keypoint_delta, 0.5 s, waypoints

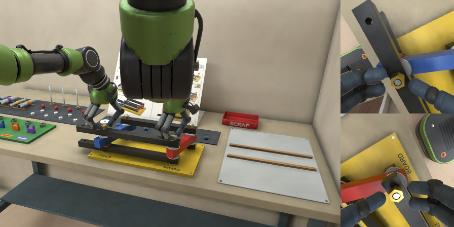R 18 397 778, -5 100 -6, -65 -7 -76, 28, tips 0 -23 129, 12 22 131, -12 22 131. L -211 398 847, -6 100 -5, 74 8 67, 28, tips 0 23 129, 12 -22 130, -12 -22 131. Base. Camera 496, 1 38 93, 100 -2 0

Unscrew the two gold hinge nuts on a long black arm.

R505500494506499473482501559t500500500i500500500m500500500 L501500494512500469484500563t500500500i500499500m500499500 B501500500
